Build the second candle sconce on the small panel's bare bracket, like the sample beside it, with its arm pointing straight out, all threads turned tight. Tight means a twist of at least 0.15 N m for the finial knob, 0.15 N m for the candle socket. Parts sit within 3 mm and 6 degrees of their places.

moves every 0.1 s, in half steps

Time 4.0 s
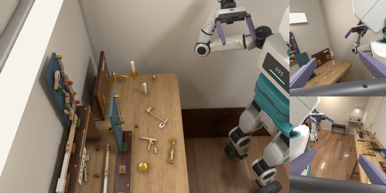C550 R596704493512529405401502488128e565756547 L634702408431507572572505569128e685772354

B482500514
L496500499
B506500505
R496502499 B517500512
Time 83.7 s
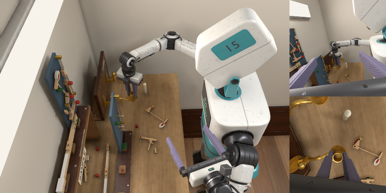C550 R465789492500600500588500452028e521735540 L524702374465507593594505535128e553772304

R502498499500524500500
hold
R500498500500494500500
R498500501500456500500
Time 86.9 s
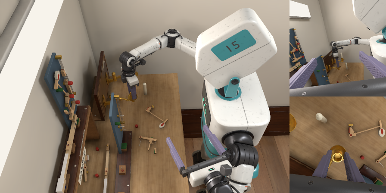C550 R465789491500600500547500412035e521732541 L524702374465507593594505535128e553772303

R500500500500474500500
R500500500
hold
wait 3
R500500500500546500500
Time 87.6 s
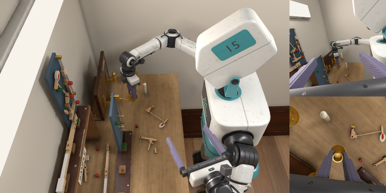C550 R465789492500600500552500414028e521732541 L524702374465507593594505535128e553772303

R500500500500592500500
R500500500500610500500
R500500500500610500500
R500500500500610500500
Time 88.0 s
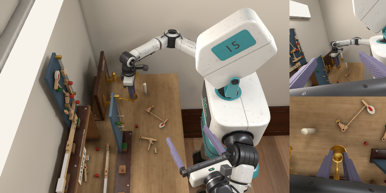C550 R465789491500600500479500402028e521733541 L524702374465507593594505535128e553772303

R501500502500610500500e500496500
R501500502500610500500
R501500502500610500500
R501500502499610498500
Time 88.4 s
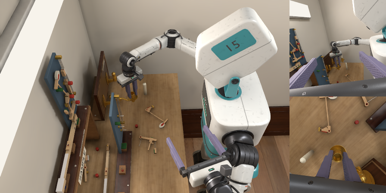C550 R465789491499600500414499449028e521733541 L524702374465507593594505535128e553772304

R501500502499610498500
R501500504500612500500
R501500504500612500500
R501500504500610500500e498496499
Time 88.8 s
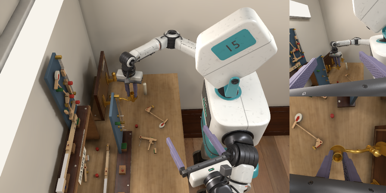C550 R465789491500600500404500529028e521734540 L524702374465507593594505535128e553772304

R503500503500610500500
R503500503500610500500
R503500503499610498500
R503500503499610498500
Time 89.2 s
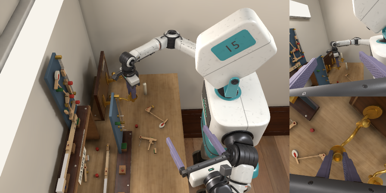C550 R465789491499600500457500590028e521734540 L524702374465507593594505535128e553772303

R502500501499610498500
R502500501499610498500
R504500501499610498500
R504500501500610500500
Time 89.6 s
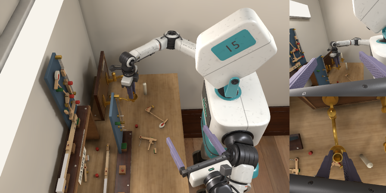C550 R465789492500600500537500593028e521734540 L524702374465507593594505535128e553772303

R504500501500610500500e500498500
R504500501499610498500
R502498499499610498500
R502498499500610500500
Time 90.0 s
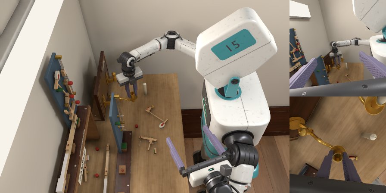C550 R465789492500600500593500536028e521735540 L524702374465507593594505535128e553772304

R502500499500610500500
R502498499500610500500
R502498499500604500510e503496503
R502498499500566500500
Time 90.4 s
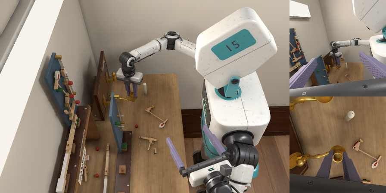C550 R465789492500600500590500457028e521735540 L524702374465507593594505535128e553772304

R500498500500524500500
R500498500500506500500
R500500500500494500500
R500500500500454500500
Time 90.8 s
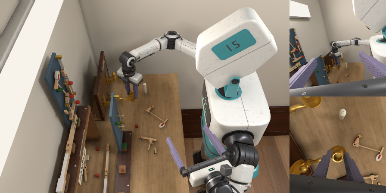C550 R465789492500600500586500448038e521735540 L524702374465507593594505535128e553772304

R500500500500412500500
R500500500500394500500
R500500500500392500500
R500500500500390500500
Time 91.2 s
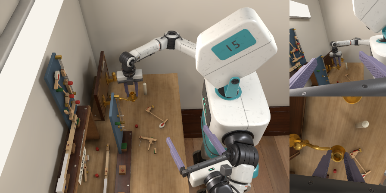C550 R465789492500600500598500518038e521735540 L524702374465507593594505535128e553772304

R500500500500390500500
R500500500500390500500
R500500500500390500500
R500500500500390500500
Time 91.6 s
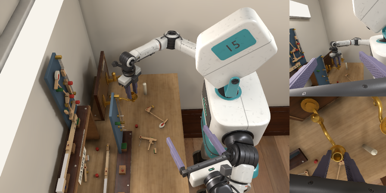C550 R465789492500600500553500585038e521734540 L524702374465507593594505535128e553772304

R500500500500390500500
R500500500500390500500
R500500500500390500500
R500500500500390500500
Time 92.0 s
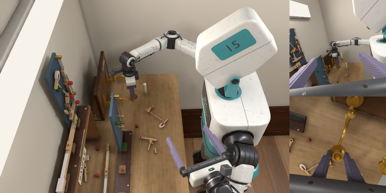C550 R465789492500600500473500596038e521734540 L524702374465507593594505535128e553772304

R500500500500390500500e501490502
R500500500500390500500
R500500500500390500500
R500500500500390500500
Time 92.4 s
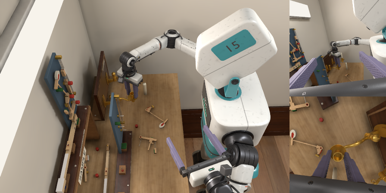C550 R465789492500600500411499545038e521733540 L524702374465507593594505535128e553772303

R500500500499390498500
R500500500499390498500
R500500500500390500500
R500500500500390500500
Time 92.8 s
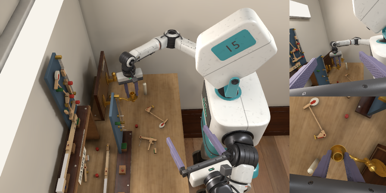C550 R465789492500600500406500465038e521733540 L524702374465507593594505535128e553772303

R500500500500390500500
R500500500500390500500
R500500500500390500500
R500500500500390500500
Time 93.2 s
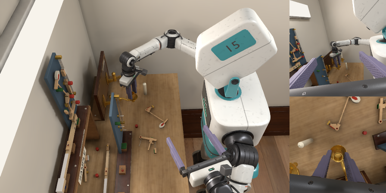C550 R465789492500600500463500407038e521733541 L524702374465507593594505535128e553772303

R500500500500390500500e498492499
R500500500500390500500
R500500500500398500462
R500500500500434500500
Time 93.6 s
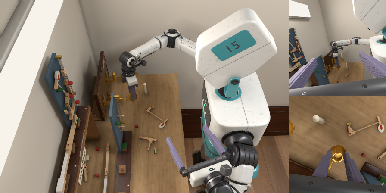C550 R465789491500600500541500409038e521732541 L524702374465507593594505535128e553772303

R500500500500474500500
hold
hold
hold
hold
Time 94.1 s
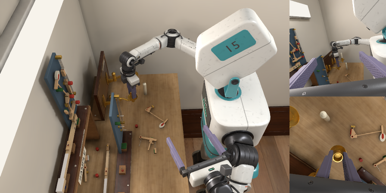C550 R465789492500600500551500414028e521732541 L524702374465507593594505535128e553772303

R500500500500546500500
R500500500500592500500
R500500500500610500500
R500500500500610500500
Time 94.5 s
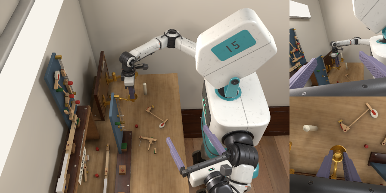C550 R465789491500600500489500401028e521732541 L524702374465507593594505535128e553772303

R501500502500610500500
R501500502500610500500
R501500502500610500500e500496500
R501500502500610500500
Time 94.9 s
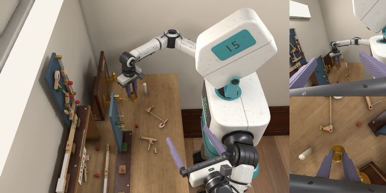C550 R465789491500600500419500441028e521733541 L524702374465507593594505535128e553772303

R501500502500610500500
R501500502500610500500
R501500502500610500500
R501500502500610500500
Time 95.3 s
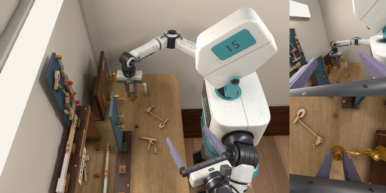C550 R465789491500600500402500519028e521733540 L524702374465507593594505535128e553772304

R501500504500610500500
R503500503500610500500e503496503
R503500503500610500500
R502500501500610500500
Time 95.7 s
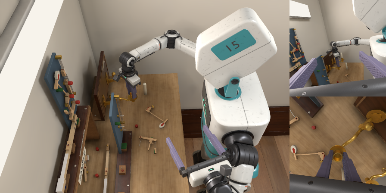C550 R465789491500600500447500585028e521733540 L524702374465507593594505535128e553772304

R502500501500610500500
R502500501500610500500
R502498501500610500500
R502498501500610500500
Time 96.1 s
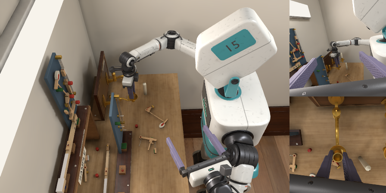C550 R465789491500600500527500596028e521734540 L524702374465507593594505535128e553772304

R502498501500610500500
R502498501500610500500
R502498501500610500500e503496503
R502498499500610500500
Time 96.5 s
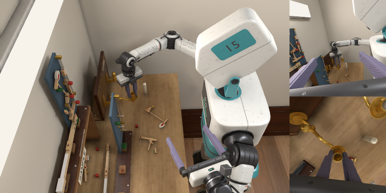C550 R465789492500600500589500545028e521734540 L524702374465507593594505535128e553772304

R502498499500610500500
R502498499500610500500
R502498499500610500500
R502498499500602500510
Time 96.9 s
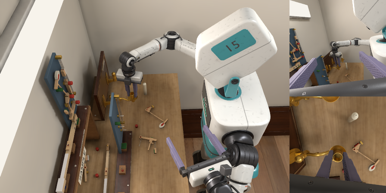C550 R465789492500600500594500465028e521735540 L524702374465507593594505535128e553772304

R502498499500566500500
R500498500500526500500
hold
R500500500500494500500
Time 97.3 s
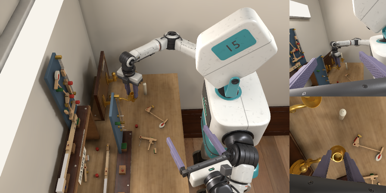C550 R465789492500600500585500447038e521735540 L524702374465507593594505535128e553772304

R500500500500456500500
R500500500500416500500
R500500500500398500500
R500500500500394500500
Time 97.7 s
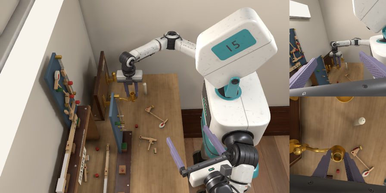C550 R465789492500600500600500506038e521735540 L524702374465507593594505535128e553772304

R500500500500394500500
R500500500500394500500
R500500500500394500500e501492502
R500500500500394500500
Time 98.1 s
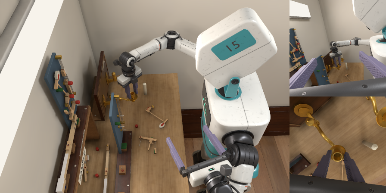C550 R465789492500600500565500576038e521734540 L524702374465507593594505535128e553772304

R500500500500394500500
R500500500500394500500
R500500500498394501500
R500500500498394501500
